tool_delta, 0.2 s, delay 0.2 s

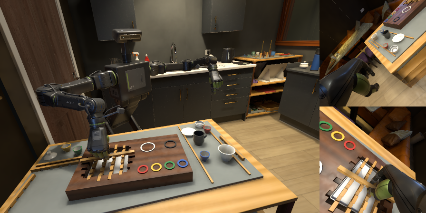R -259 445 546, -3 96 26, 13 26 -96, 1, tips 15 34 125, 16 57 126, 7 45 64, -10 43 57, -22 41 52. L 352 357 1052, 4 100 -3, -3 3 100, 14, tips 15 -27 125, 16 -67 126, 6 -44 74, -10 -41 66, -22 -39 59. Base. Camera 536, -3 39 92, 100 7 0

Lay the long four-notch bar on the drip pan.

R500501503498501503499t501509498i501490497m500500500r500500500l501499501 L500500500t500500500i500500500m500500500r500500500l500501499 B500500500
